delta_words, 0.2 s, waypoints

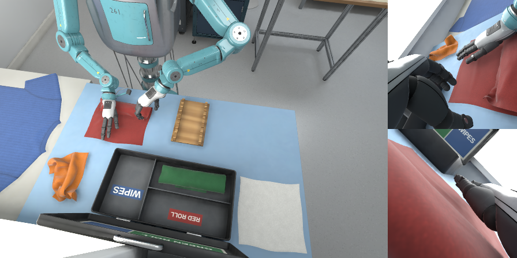R -363 866 453, 0 89 -45, -1 -45 -89, 30, tips 56 104 74, 27 144 96, 4 153 102. L -176 736 468, -11 99 -8, 80 14 59, 60, tips 15 -9 124, 22 -84 126, 4 -84 125. Base. Camera 1683, 3 89 46, 100 -3 0

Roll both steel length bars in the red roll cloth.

R right 0 close 1t499500500i500499501m500500500 L right 0 open 1t500500500i500500500m500499500 B500501500
